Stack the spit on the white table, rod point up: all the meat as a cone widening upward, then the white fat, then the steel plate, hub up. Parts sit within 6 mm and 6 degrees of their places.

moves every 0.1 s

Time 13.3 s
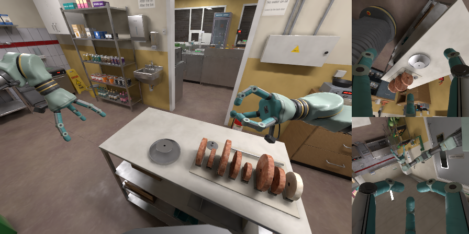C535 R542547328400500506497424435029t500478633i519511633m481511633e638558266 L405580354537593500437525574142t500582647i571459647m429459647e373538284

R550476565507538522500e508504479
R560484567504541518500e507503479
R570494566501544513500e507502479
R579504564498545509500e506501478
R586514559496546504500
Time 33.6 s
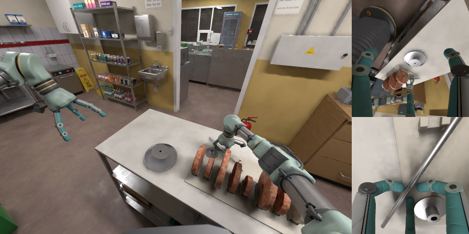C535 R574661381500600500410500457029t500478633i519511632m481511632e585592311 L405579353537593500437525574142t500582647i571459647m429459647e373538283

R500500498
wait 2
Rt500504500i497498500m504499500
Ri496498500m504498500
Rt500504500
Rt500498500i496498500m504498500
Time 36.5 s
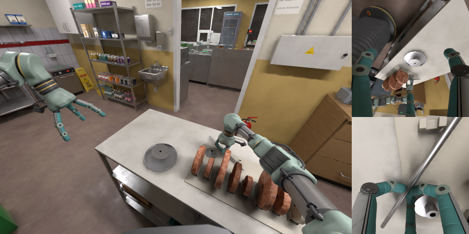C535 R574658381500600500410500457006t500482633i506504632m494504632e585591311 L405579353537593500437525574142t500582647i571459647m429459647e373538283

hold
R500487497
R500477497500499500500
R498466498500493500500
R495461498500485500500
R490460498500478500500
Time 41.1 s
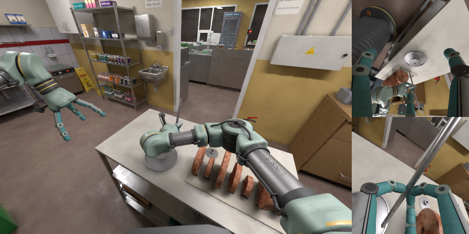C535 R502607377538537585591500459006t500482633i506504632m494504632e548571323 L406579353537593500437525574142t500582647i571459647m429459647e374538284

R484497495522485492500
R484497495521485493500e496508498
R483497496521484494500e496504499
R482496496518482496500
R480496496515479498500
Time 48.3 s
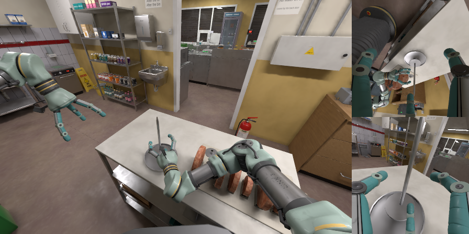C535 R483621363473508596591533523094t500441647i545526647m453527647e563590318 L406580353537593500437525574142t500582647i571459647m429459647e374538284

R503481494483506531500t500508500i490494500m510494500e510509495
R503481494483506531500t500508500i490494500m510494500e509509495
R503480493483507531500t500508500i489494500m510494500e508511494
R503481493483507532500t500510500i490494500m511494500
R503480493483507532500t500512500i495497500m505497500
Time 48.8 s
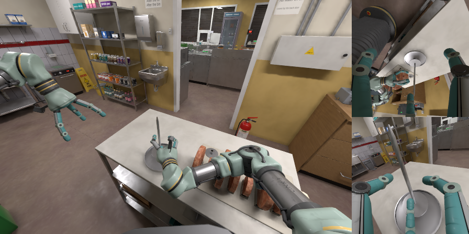C535 R484614361475519595571571504064t500453647i530518647m468519647e567594316 L406580353537593500437525574142t500582647i571459647m429459647e374538284

R503481493483506531500t500512500i496498500m505497500
R503481493483506531500t500512500
R503481494483506531500t500506498i489494496m512493496
R503481494483507531500t500502500i499500500m502499500
R503480494483507531500t500502500
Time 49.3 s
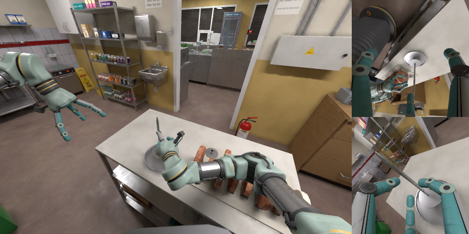C535 R484608359473530591535592481040t500467646i522513645m477513645e569600313 L406580353537593500437525574142t500582647i571459647m429459647e374538284

R503483494486506527500
R503488495491504519500
hold
Ri501500500
R501498499
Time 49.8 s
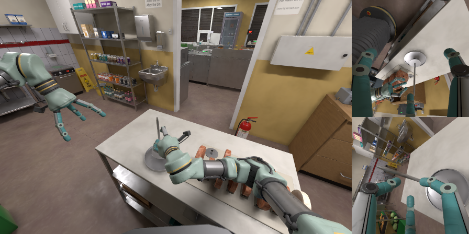C535 R485604357470534589511594468045t500469646i526516647m474515647e569603311 L406580353537593500437525574142t500582647i571459647m429459647e374538284

R501498499500500500500
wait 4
R501499499
R501499500 B499502499
R502499501 B498503498
R502498501500499500500 B498504498
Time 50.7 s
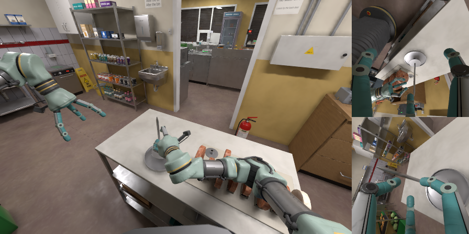C535 R485604357470534589511594467045t500469646i527515647m474515647e569603310 L406580353537593500437525574142t500582647i571459647m429459647e374538284

R502498501 B498504498
R504498502 B497505497
R504499503500499500500 B496505496
R504499503 B496506496
R504498504500499500500 B496507496
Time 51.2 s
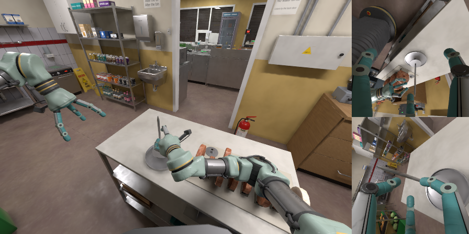C535 R486604359469534589511594468045t500469646i527515647m474515647e571602311 L406580353537593500437525574142t500582647i571459647m429459647e374538284

R505498505500499500500 B495508495
R505498506500498500500 B495509494
R506499506 B494510493
R506499506500498500500 B494511493
R505499507 B493511493
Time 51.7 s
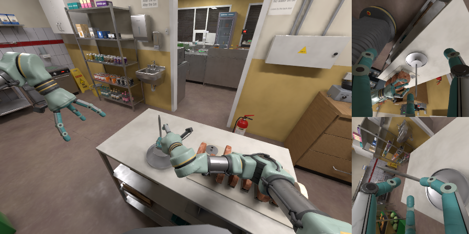C535 R487604361467534588512594468045t500469646i527515647m474515647e575599311 L406580353537593500437525574142t500582647i571459647m429459647e374538284

R506498507500498500500 B493511493
R506498508 B493512492
R507498508500498500500 B493513492
R507499509500498500500 B492513492
R506499510500497500500 B492513492
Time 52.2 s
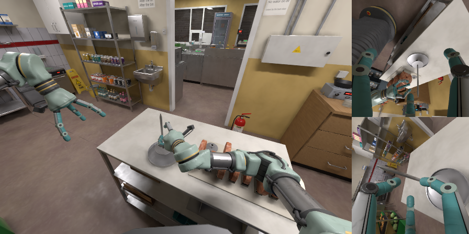C535 R489604365465535587513594468045t500469646i527515647m474515647e578597312 L406580353537593500437525574142t500582647i571459647m429459647e374538284

R507499510 B491514491
R507498510500497501500 B491515490
R507499510 B491515490
R507498511500497500500 B491515490
R507499511 B491515490
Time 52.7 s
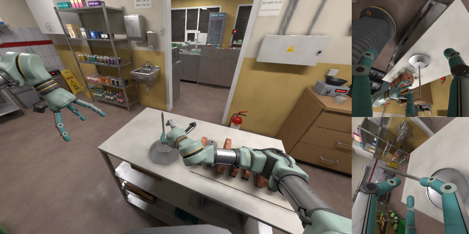C535 R491604369462534586513594468045t500469646i527515647m474515647e582593312 L406580353537593500437525574142t500582647i571459647m429459647e374538284

R508498512500497500500 B491516490
R508498511 B491516490
R507498512500497500500 B490516490
R506499512500497500500e509489501 B490516490
R508499512501497500500e509488501 B490516490
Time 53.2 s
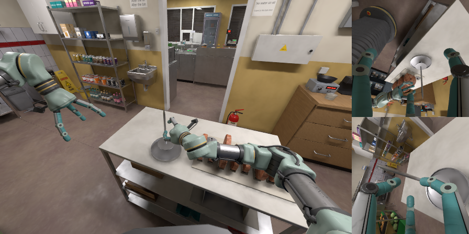C535 R493604374459535584515594469045t500469646i527515647m474515647e586590312 L406580353537593500437525574142t500582647i571459647m429459647e374538284

R508499512501497500500e508489501 B491516489
R507499512500497500500 B491516489
R507498513500497500500 B491517489
R506498512 B490516490
R506498511500497500500 B490516490
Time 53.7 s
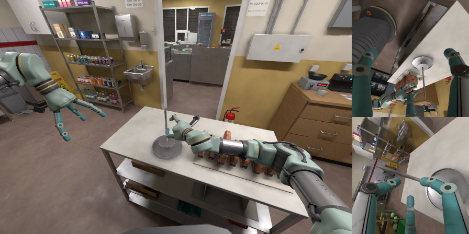C535 R496604379456534583516594470045t500469646i527515647m474515647e589586312 L406580353537593500437525574142t500582647i571459647m429459647e374538284

R506498510 B490515490
R507498511500497501500 B491516490
R506499512 B491515491
R506499512500498500500 B492515491
R505499512500498500500 B492514491
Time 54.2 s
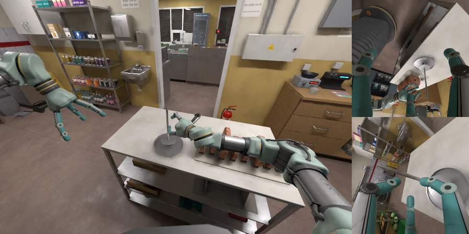C535 R497604384453534581517594470045t500469646i527515647m474515647e591584312 L406580353537593500437525574142t500582647i571459647m429459647e374538284

R506498511500497500500 B492514491
R506499510 B492513491
R506498509500498500500 B492512492
R505498509500498500500 B493512492
R504498509500498500500 B493512493
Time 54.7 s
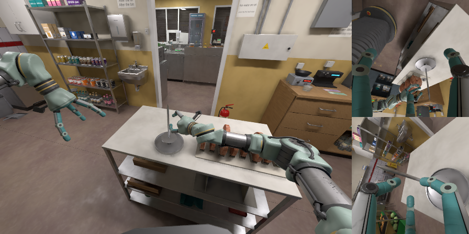C535 R499604388451534580518594470045t500469646i527515647m474515647e592581312 L406580353537593500437525574142t500582647i571459647m429459647e374538284

R504499509500498500500 B494511493
R503499508500498500500 B494510494
R504499507 B494509494
R505498506 B494509494
R504498505501498500500 B495508494
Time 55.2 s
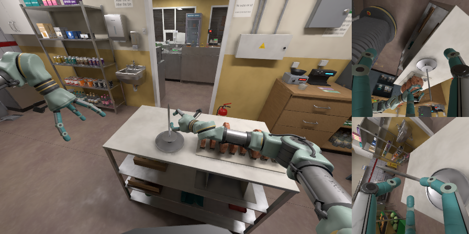C535 R500604392449535579519594471045t500469646i527515647m474515647e593579312 L406580353537593500437525574142t500582647i571459647m429459647e374538284

R504498505 B496508495
R503499505 B496507496
R502499505500499500500 B496506497
R502499503 B497505497
R502498502 B498504497
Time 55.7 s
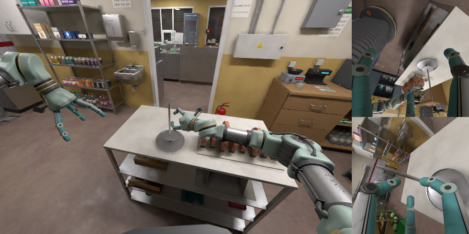C535 R501604394448534578519594472045t500469646i527515647m474515647e593578313 L406580353537593500437525574142t500582647i571459647m429459647e374538284

B498503497
R502499501
R502499500 B499501499
R502498500500499500500
hold
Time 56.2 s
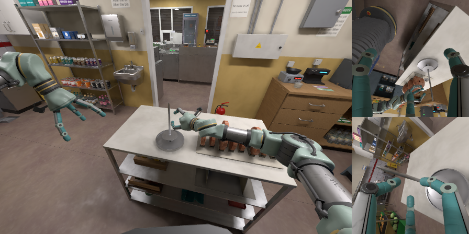C535 R501604395447534578519594472045t500469646i527515647m474515647e592578313 L406580353537593500437525574142t500582647i571459647m429459647e374538284

hold
hold
hold
R513502494499505505500
R525505489497511511500
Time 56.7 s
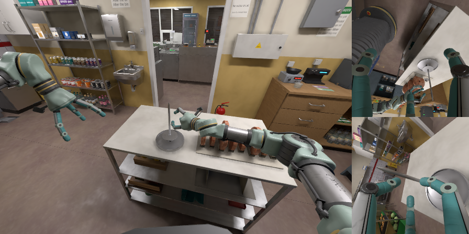C535 R502604395448534578517594471045t500469646i527515647m474515647e593578313 L406580353537593500437525574142t500582647i571459647m429459647e374538283

R535509485496516516500
R540509483495518518500
R541509483495519518500
R541509483495519518500
R540509484495519518500
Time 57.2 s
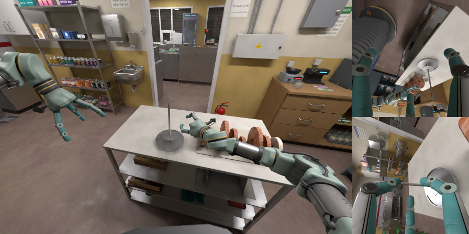C535 R517608389460529587488592464045t500469646i527515647m474515647e601592303 L405579353537593500437525574142t500582647i571459647m429459647e373538284

R540509484495519518500
R540510484495518518500
R540510484495518518500
R541510484495519518500
R540509484495519518500
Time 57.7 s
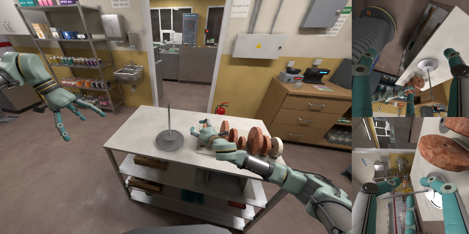C535 R533612383476527593458583464045t500469646i527515647m474515647e606602292 L405580353537593500437525574142t500582647i571459647m429459647e374538284

R540509484495519518500
R540509484495519517500
R540509484495519517500
R540509484495519518500
R540509484495519518500
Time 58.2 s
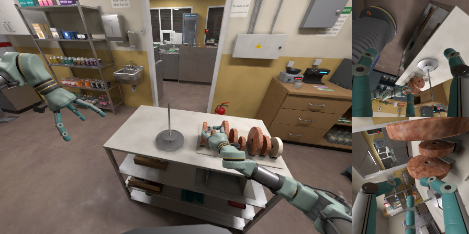C535 R548616378493530595432568473045t500469646i527515647m474515647e609609283 L405580354537593500437525574142t500582647i571459647m429459647e374538284

R540509484495519518500
R540509484495518518500
R540509484495518518500
R540509484495518518500
R540509485495519517500
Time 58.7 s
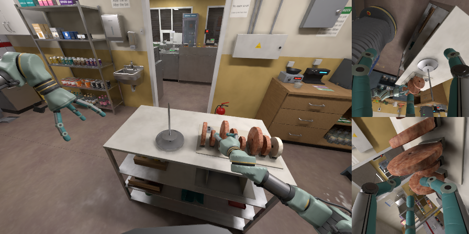C535 R564620372507537593413548488045t500469646i527515647m474515647e612613274 L405580354537593500437525574142t500582647i571459647m429459647e374538284

R540509485495519517500
R540509485495519517500
R540509485495519518500
R541508485495519518500
R541508485495519518500
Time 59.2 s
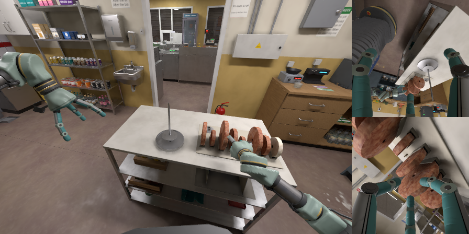C535 R579624366520546587404526509045t500469646i527515647m474515647e615615267 L405580354537593500437525574142t500582647i571459647m429459647e374538284

R540508484495519518500
R540509484494519518500
R538508485495518517500
R529506489496513512500
hold
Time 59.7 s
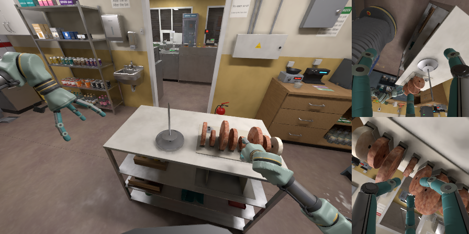C535 R593628361528556578405506530045t500469646i527515647m474515647e617615261 L405579354537593500437525574142t500582647i571459647m429459647e374538284

hold
hold
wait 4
R499499499
hold
hold
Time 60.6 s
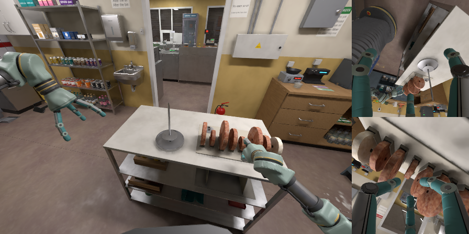C535 R594628360528557577405505531045t500469646i527515647m474515647e618615261 L405580354537593500437525574142t500582647i571459647m429459647e374538284

hold
R500498499
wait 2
R504505509
R508512519500500501500
R511521530
R511525537
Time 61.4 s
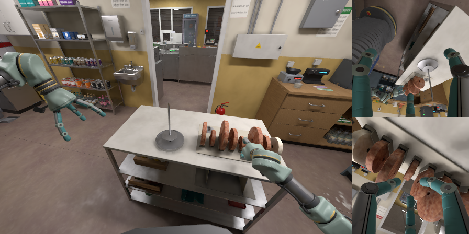C535 R596631365528557577405505531045t500469646i527515647m474515647e617615263 L405579354537593500437525574142t500582647i571459647m429459647e374538284

R511528540500499500500
R510527540
R508524534
R507518526
R504511516
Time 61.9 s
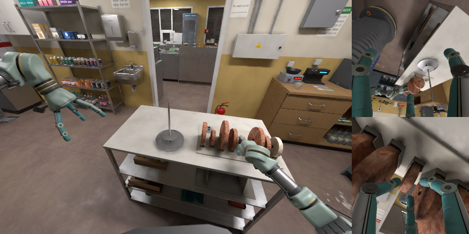C535 R599642379528557577405505530045t500469646i527515647m474515647e612616270 L405580354537593500437525574142t500582647i571459647m429459647e374538284

R503505508
hold
hold
hold
Rt500503501i496498500m504497500
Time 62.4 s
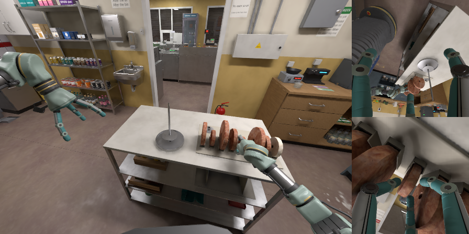C535 R600643382527557577405505530045t500469646i527515647m474515647e611616271 L405579354537593500437525574142t500582647i571459647m429459647e374538284

Rt500504501i495497500m505497500
Rt500505500
Rt500506500i495497500m505497500
Rt500506500i495497500m505497500
Rt500501500i495497500m505497500
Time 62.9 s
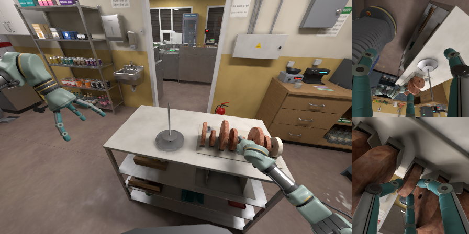C535 R600643381527557577405505530033t500475648i521513647m479512647e611616271 L405580354537593500437525574142t500582647i571459647m429459647e374538284

Rt500500499i495496499m501500499
Ri494496499
Rm499500499
Ri495496500
Ri495496499
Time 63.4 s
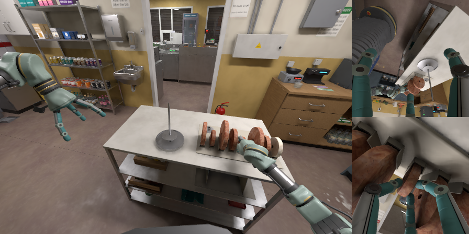C535 R600643381527557577405505530030t500473647i516511648m480512647e611616271 L405580354537593500437525574142t500582647i571459647m429459647e374538284

Ri495495499
Rt500502499i498497499m501499500
Rt500515494i483489490m516490492
Rt500528486i469481476m530482479
Rt500536478i462476463m537478468
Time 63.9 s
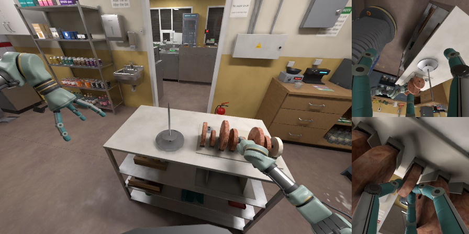C535 R600643381528557577405505530015t500475647i503509643m492509642e611616271 L405580354537593500437525574142t500582647i571459647m429459647e374538284

R500497499i472477470m527480475
R500490499t500536479i473477470m527480475
R500481499t500534479
R499470497t500534480
R498463494
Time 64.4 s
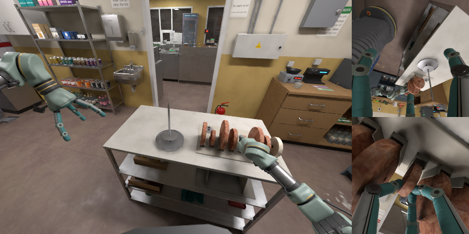C535 R600638381527557577405505530015t500476646i503509643m493509642e611615272 L405579353537593500437525574142t500582647i571459647m429459647e373538284

R497453488
R496446483
R493442480501499498500
R489442480501498497500
R482446484502497494500
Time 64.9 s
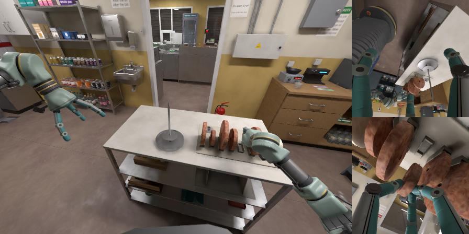C535 R597619375527556578405506529015t500476646i502509643m492509642e615610273 L405579354537593500437525574142t500582647i571459647m429459647e373538284

R475451489503495491500
R465459496504492487500
R457465502505490483500
R450470506506489480500
R446472509507488478500
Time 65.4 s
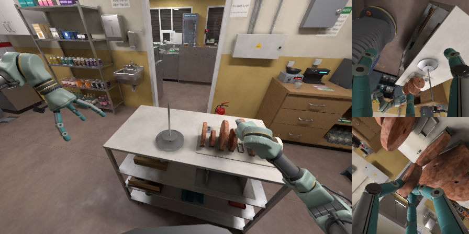C535 R583604375529547584405523519015t500476646i502509643m492509642e611609281 L405580354537593500437525574142t500582647i571459647m429459647e373538284

R445474510508487478500
R444475511508486477500
R444476511508486477500
R444476511508486477500
R445476511508487477500
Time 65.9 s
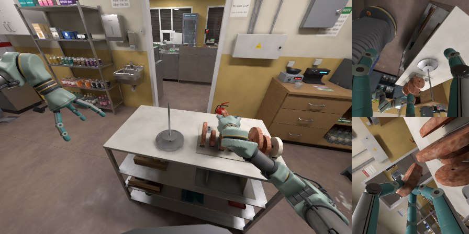C535 R561595381524530592414550507015t500476646i502510643m492509642e601608291 L405580353537593500437525574142t500582647i571459647m429459647e374538284

R445476511508487477500
R445475511507487477500
R445475512507486477500e479479528
R445475512507486477500e480476528
R445476512508486478500e481474527
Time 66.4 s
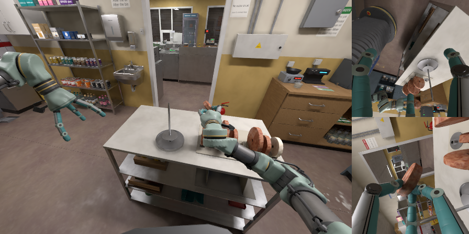C535 R540585386515515598433574498015t500476646i502510643m492509642e592603302 L406580353537593500437525574142t500582647i571459647m429459647e374538284

R446476511508486478500
R446476511508486478500
R447477511507487477500
R447479511507487477500
R448484511507487477500
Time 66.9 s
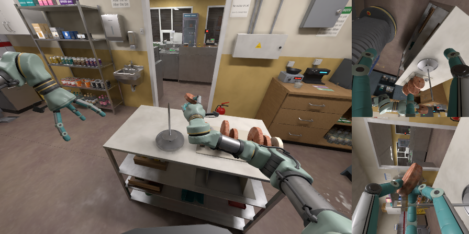C535 R518577391500504600458591496015t500476646i502510643m492509642e584593311 L406579353537593500437525574142t500582647i571459647m429459647e374538284

R448491511508486477500
R450499511508486477500
R451506511508486477500
R453512511507486477500
R455515510507487478500e478480512
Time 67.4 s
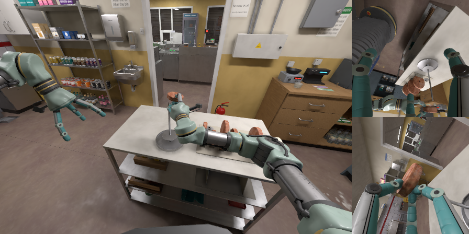C535 R498578396482497598488599501015t500476646i502510643m492509642e577585317 L406579353537593500437525574142t500582647i571459647m429459647e374538284

R468511507505490484500
R481506503
hold
hold
hold
